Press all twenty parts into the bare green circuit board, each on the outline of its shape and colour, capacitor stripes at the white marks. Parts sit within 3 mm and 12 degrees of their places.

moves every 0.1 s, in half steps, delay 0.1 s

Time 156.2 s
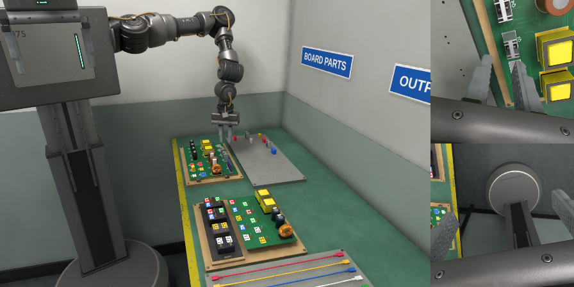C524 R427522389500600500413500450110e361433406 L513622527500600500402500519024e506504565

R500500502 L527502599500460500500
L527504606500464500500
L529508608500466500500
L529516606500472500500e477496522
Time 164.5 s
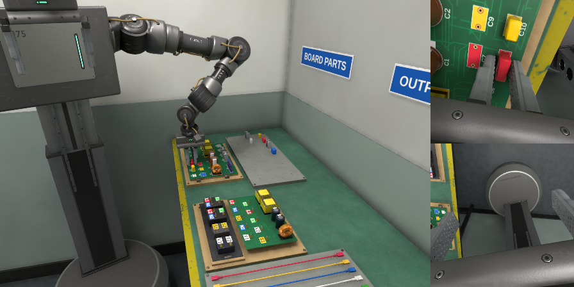C524 R427522390500600500413500450110e361433406 L476636499500600500402500480020e522533532

L500492500
L498482500
L504464503
L513444507
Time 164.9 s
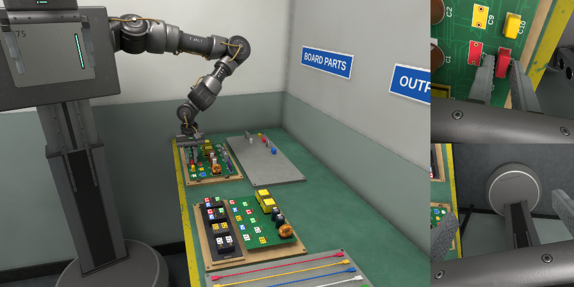C524 R427522390500600500413500450110e361433406 L476634499500600500402500480020e522532533

L532440521500500500505
L561454543
L584472560
L593490564
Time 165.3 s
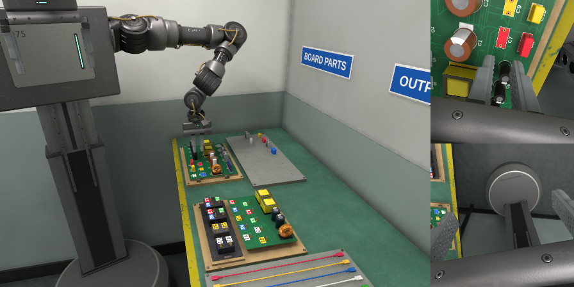C524 R427522389500600500413500450110e361433406 L485623505500600500402500480020e519521544

L597498565
L597500563e461458559
L597500563e466470546
L597500565e472476535
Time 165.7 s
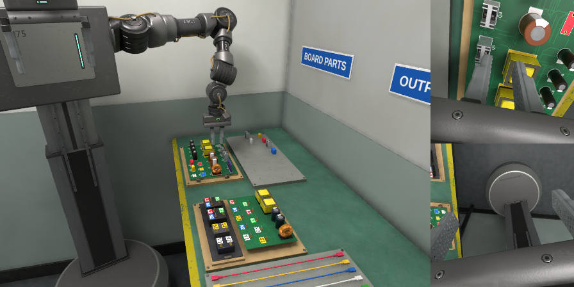C524 R427522390500600500413500450110e361433406 L505622519499600500402499480025e510508560

L597500567e481484521
L597500567e487490516
L597500565
L595500564
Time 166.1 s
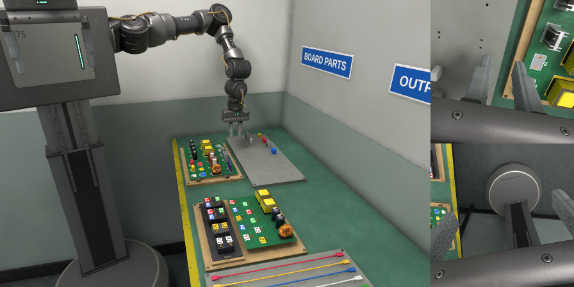C524 R427522390500600500413500450110e361433406 L528622535499600499402499480025e505504566

L595500564
L597500565
L592504562
L586514558
